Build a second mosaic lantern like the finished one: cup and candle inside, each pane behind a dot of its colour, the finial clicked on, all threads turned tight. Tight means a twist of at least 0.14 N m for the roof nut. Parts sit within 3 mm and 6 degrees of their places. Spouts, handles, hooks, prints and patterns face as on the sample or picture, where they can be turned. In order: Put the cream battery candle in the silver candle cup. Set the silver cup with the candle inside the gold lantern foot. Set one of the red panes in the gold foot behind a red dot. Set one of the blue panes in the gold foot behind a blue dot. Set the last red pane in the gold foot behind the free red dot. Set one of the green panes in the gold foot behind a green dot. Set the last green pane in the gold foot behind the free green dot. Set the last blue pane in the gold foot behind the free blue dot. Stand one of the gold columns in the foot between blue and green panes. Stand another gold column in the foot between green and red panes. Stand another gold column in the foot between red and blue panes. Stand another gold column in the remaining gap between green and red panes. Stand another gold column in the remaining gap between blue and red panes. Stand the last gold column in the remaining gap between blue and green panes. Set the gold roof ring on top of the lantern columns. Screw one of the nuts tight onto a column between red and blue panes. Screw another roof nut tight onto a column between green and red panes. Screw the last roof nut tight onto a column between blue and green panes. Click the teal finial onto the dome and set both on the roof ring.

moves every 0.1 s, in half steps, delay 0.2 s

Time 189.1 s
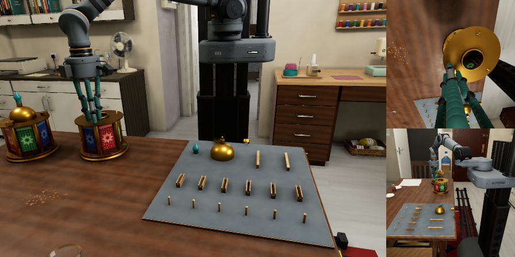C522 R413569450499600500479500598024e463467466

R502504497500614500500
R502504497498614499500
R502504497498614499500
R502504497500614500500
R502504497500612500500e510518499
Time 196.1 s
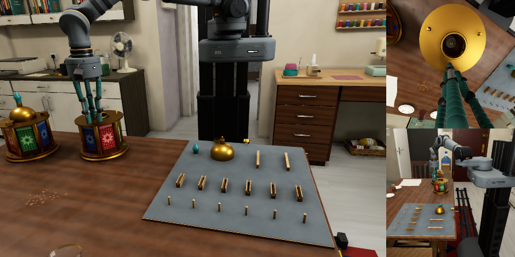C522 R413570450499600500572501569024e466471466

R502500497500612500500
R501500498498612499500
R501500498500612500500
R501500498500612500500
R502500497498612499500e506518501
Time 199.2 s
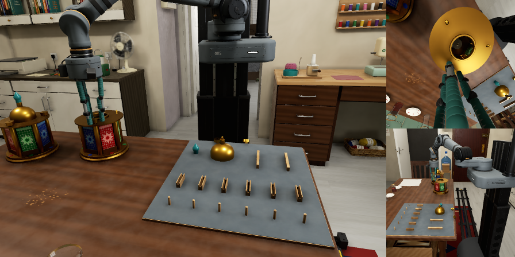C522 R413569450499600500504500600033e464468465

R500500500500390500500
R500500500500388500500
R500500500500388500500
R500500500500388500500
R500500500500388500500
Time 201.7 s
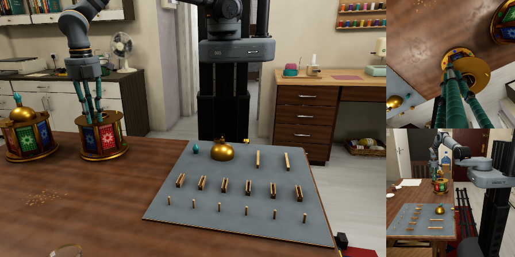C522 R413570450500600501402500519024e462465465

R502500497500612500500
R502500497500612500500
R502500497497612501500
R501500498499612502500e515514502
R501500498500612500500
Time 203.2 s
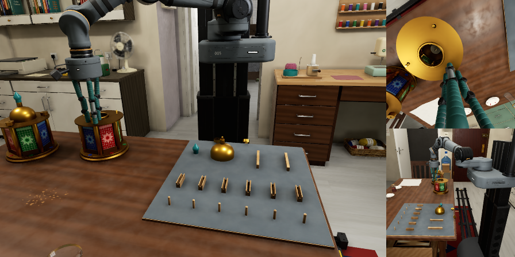C522 R413570450499600500598501482024e467475466

R501500498500612500500
R501500498500612500500
R501500498500604500500
R501500498500566500500
hold
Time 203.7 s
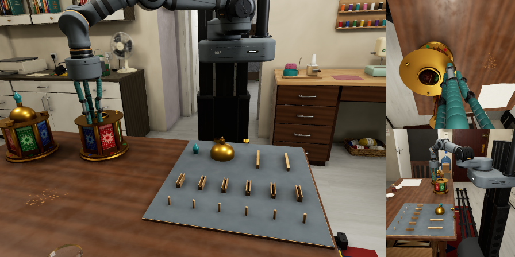C522 R413570450499600501535501406024e468478466

hold
hold
R501498498500500500510
R501498498500492500509
R501500498500452500500
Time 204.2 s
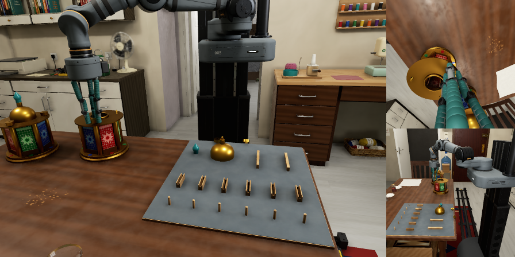C522 R413570450499600501515501401024e468478466

R500502500500410500500e500496500
R499500502500392500500
R499498502499388502500
R500498500499388502500
R500500500500388500500
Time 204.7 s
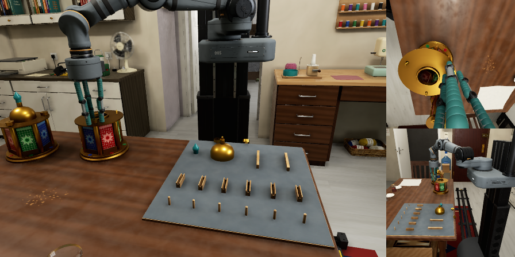C522 R413570450499600501572501431033e468476466

R498500499500388500500
R499500502500388500500
R499500502500388500500
R500500500500390500500
R500500500500390500500e497494501
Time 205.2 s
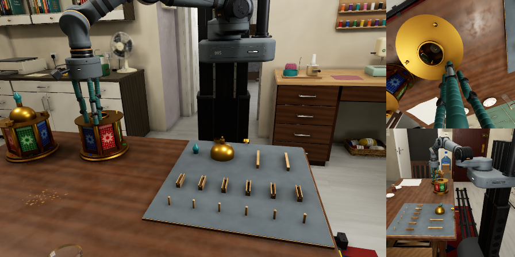C522 R413570450499600500596501528033e466472466

R501500498500388500500
R500500500500388500500
R500500500500388500500
R499500502500388500500
R500500500500388500500
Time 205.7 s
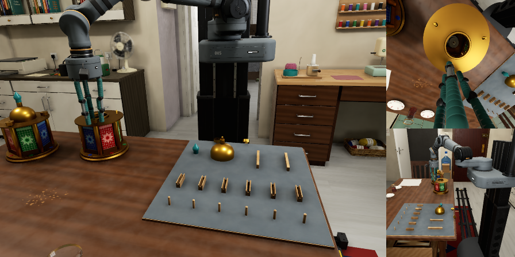C522 R413570450499600500525501597033e464469465

R500500500500388500500
R500500500500390500500
R500500500500390500500e496494500
R500500500500388500500
R502500501500388500500
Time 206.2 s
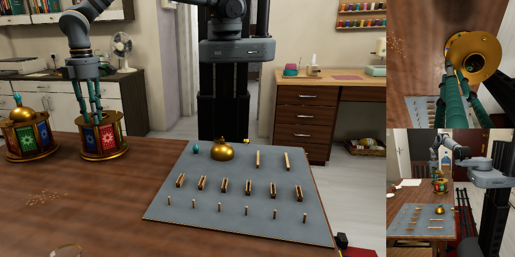C522 R413570450499600500429500570033e462466465

R500500500500388500500
R500500500500388500500
R500500500500388500500
R500500500500388500500
R500500500502388501500e495492497
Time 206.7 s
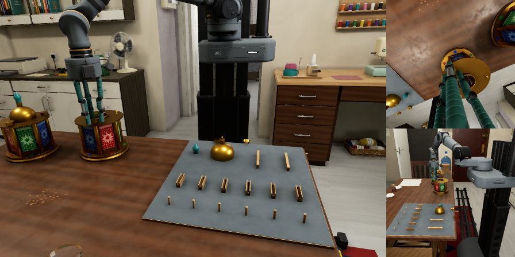C522 R413570450500600500403500474033e460463465

R500500500502390501500
R502500501500396500500
R499500502500434500500
R499500502500476500485
hold
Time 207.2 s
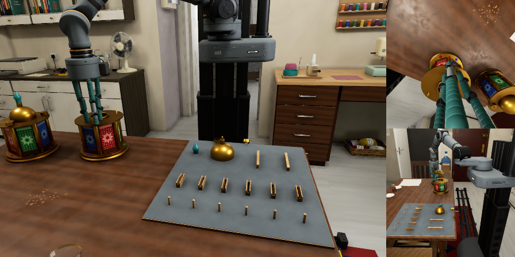C522 R413570450499600501468500405033e459460465

R501498498500510500500
R501498498500548500500
R501500498500588500500e508512498
R501500498500608500500
R501500498498612499500
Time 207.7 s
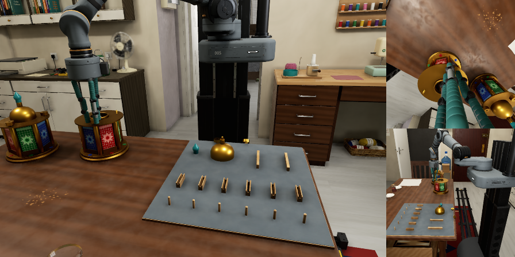C522 R413570450499600501451500413024e459461465

R501500498498612499492
R501500498498612499500e512514503
R501500498498612499500
R501500498500612500500
R501500498498612499500
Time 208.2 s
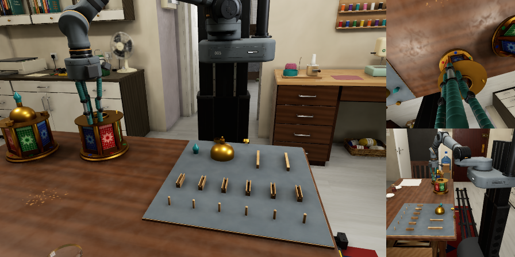C522 R413570450500600500400500498024e461465465

R501500498498612499500
R501500498500612500500
R501500498500612500500
R501500498500612500500e515512502
R502500497500612500500
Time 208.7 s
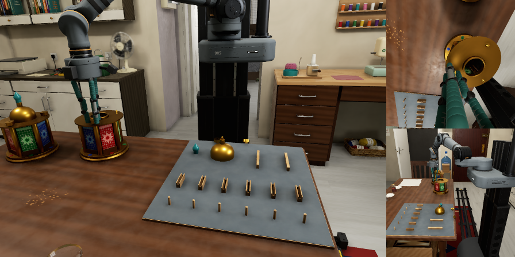C522 R413570450500600500448500586024e463467465

R502500497500612500500
R501500498499612502500
R501500498499612502500
R501500498500612500500e513516501
R501500498498612499500
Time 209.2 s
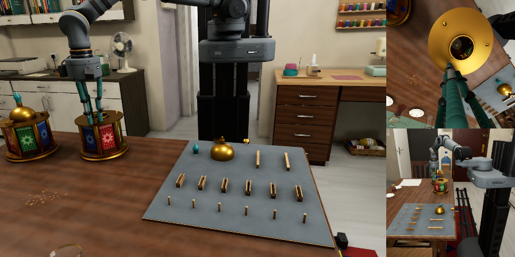C522 R413570450499600500548501588024e465470466

R501500498498612499500
R501500498500612500500
R501500498500612500500
R501500498500612500500
R501500498500612500500
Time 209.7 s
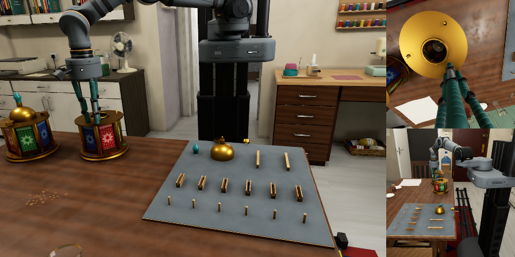C522 R413570450499600500600501503024e467474466

R501500498500612500500
R501500498500612500500e507518500
R501500498500612500500
R501500498500604500500
R501498498500564500500
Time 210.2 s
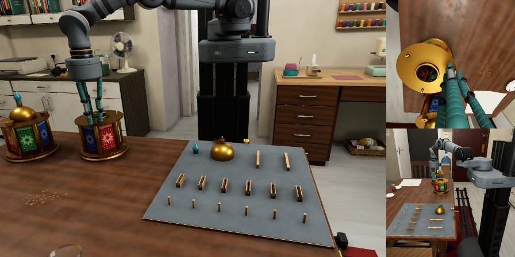C522 R413570450499600501553501415024e468478466

R501498498500524500500
hold
hold
R501498498500498500510
R501498498500492500509
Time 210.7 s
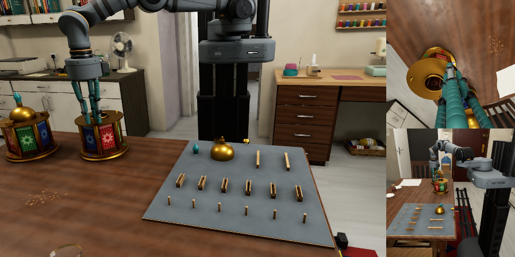C522 R413570450499600501515501401024e468479466

R501500498500454500500
R500502500500416500500
R499500502500398500500
R499498502500394500500
R500500500500392500500e502492501
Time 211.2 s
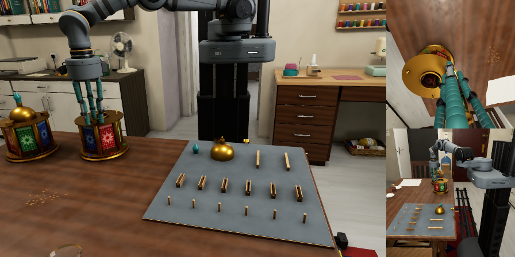C522 R413570450499600501554501416033e468476465

R500500500499392502500
R500500500500394500500
R500500500500396500500
R500500500500394500500
R499500502500394500500
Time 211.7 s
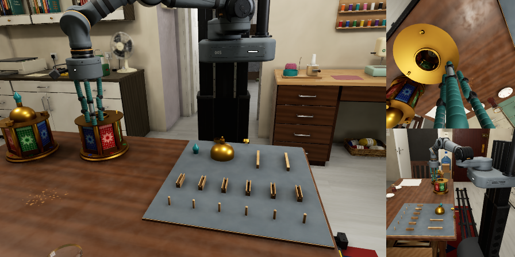C522 R413570450498600500600502500033e467473465

R500498500500392500500
R500500500500394500500
R500500500500394500500e497496501
R500500500500394500500
R500500500500394500500
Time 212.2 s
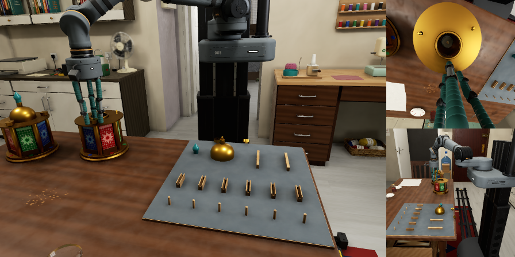C522 R413570450499600500555501584033e465470466

R500500500500394500500
R499500502500394500500
R500500500500394500500
R500500500500394500500
R501500498500394500500
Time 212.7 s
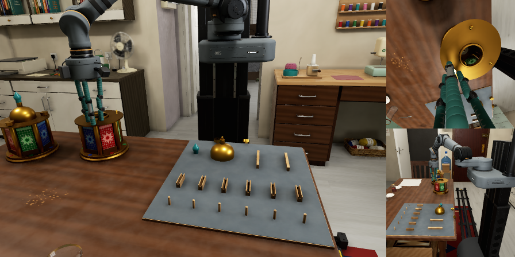C522 R413570450499600499460500592033e463467466

R500500500500394500500
R502500501500394500500
R500500500500392500500e494496499
R499500502502394501500
R500500500502394501500
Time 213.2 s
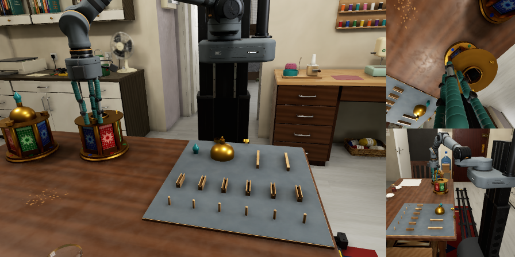C522 R413570450499600500401500516033e461464465

R500500500500394500500
R499500502500394500500
R500500500500400500500
R501498498500438500500
R500500500500478500485
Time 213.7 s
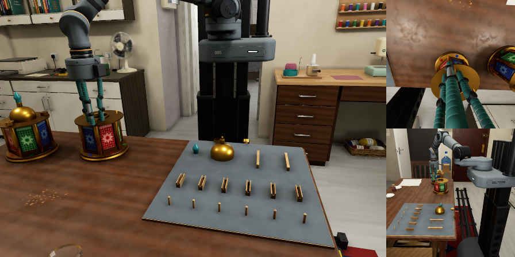C522 R413570450499600500432500427033e459461465

hold
R500500500500508500500
R500500500500544500500
R501500498500584500500e510512499
R501500498500602500500
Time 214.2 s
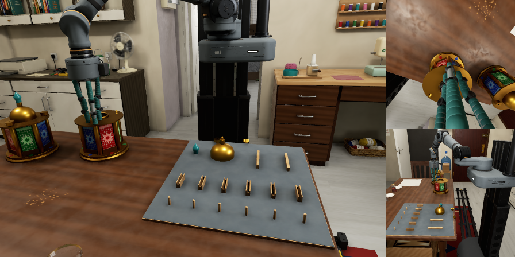C522 R413570450499600500442500419025e459461465

R501500498500604500500
R501500498498606499490
R501500498498606499500
R501500498498606499500e508514502
R501500498498604499500
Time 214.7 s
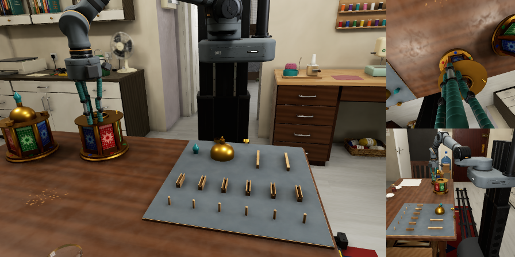C522 R413570450499600500400499499024e461464465

R501500498498604499500
R501500498498604499500
R501500498498606499500
R502500497498606499500
R502500497498606499500e511516502
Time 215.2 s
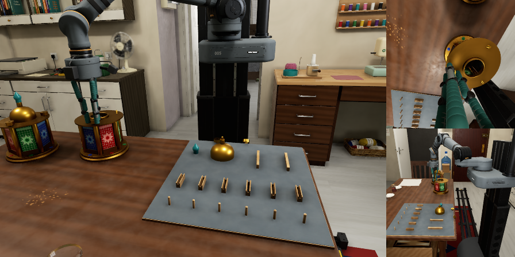C522 R413570450499600500443500582024e463467465

R501500498498604499500
R501500498500604500500
R501500498500606500500
R502500497499606502500
R502500497499606502500
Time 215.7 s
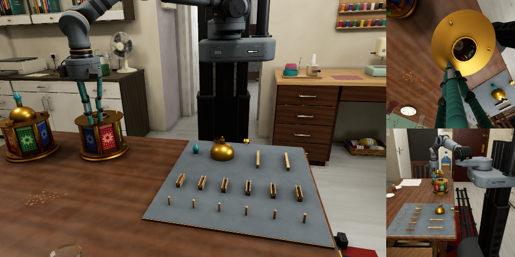C522 R413570450499600500537500593024e465470466

R501500498498604499500
R501500498498604499500
R501500498500606500500e512518500
R501500498500604500500
R501500498500590500500
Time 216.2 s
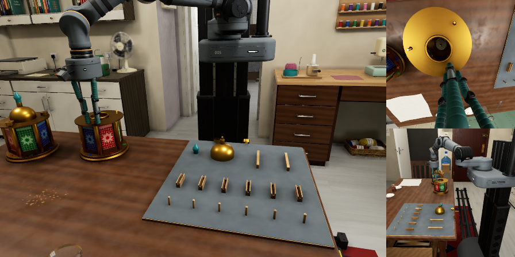C522 R413570450499600500598501521024e467473466

R501500498500572500500
R501500498500542500500
hold
hold
hold
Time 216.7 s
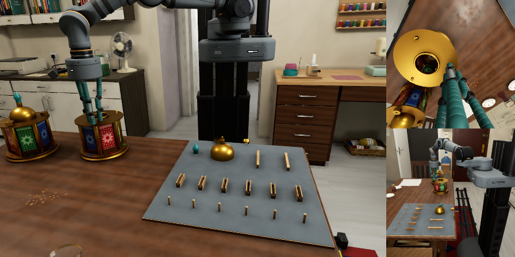C522 R413570450499600501592501461024e467475466

R501500498500502500510
R501500498500502500509
hold
hold
hold
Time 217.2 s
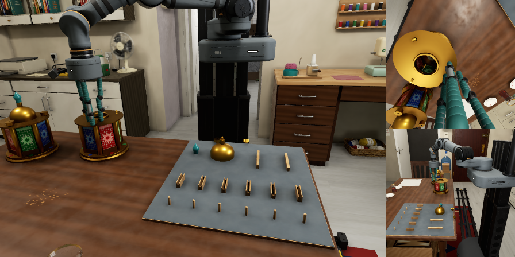C522 R413570450499600501592501460033e467475465

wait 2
R502480501
R504458500500496500500
R518440504499484502500
R533436508500472500500
R540446511500466500500
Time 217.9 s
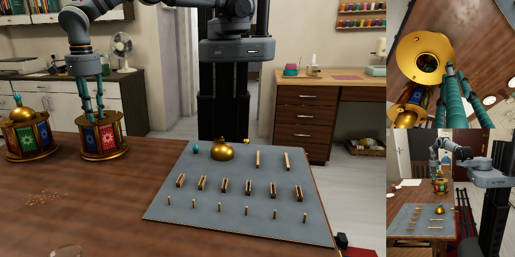C522 R414564450498600500593502463033e470470466

R541460509501462498500
R541474509501462498500
R541480509501462498500
R542486512501462498500
R540490511501464498500
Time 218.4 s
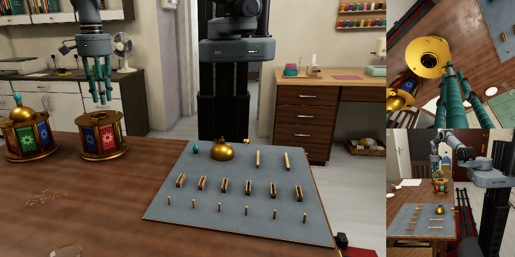C522 R425553452498600500600502495033e481458469

R541494509501464498500
R541498509501464498500
R541500509500462500500
R541502509500462500500e537492513
R542504512501464498500e529492510
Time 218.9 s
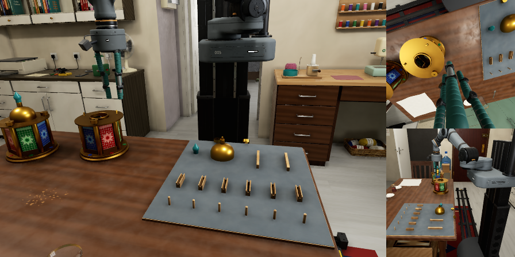C522 R436551455498600500596502529033e490452472

R542506512501464498500e529486510
R540508511500462500500e524488510
R541512509500462500509
R541512509500464500500
R541514509501464498500
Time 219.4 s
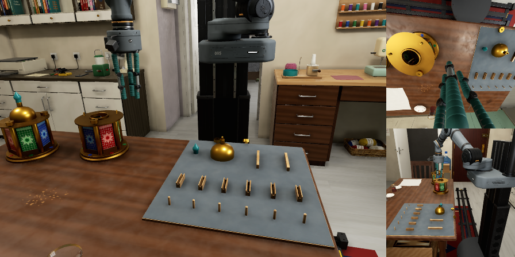C522 R447552457498600499579502561033e498449475

R540514511501464498500
R540514511500464500500
R540516511500462500500
R543518510500462500500
R541518509500464500500
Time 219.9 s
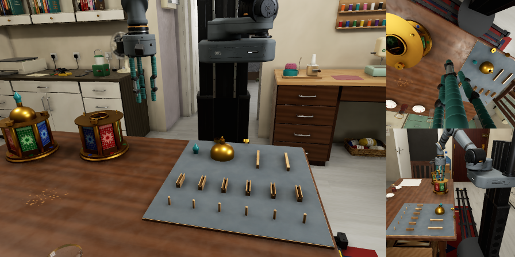C522 R458556460499600499554502584042e504447478

R540520511502464501500
R540520511501462498500
R541522509501462498500e511496502
R540522511500464500500e505492499
R541524509500464500500e507492497
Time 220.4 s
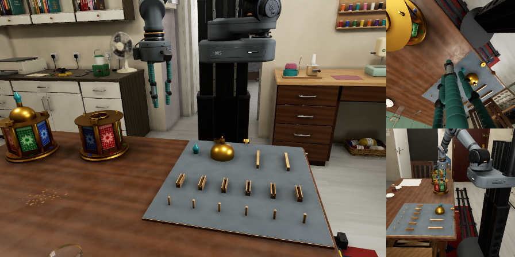C522 R470561462499600499521501598042e509446479

R541524509500464500500e507496497
R540524511500464500500e504498498
R542524512500462500500e504500498
R543526510501462498500e505504496
R541526509501464498500e500506493
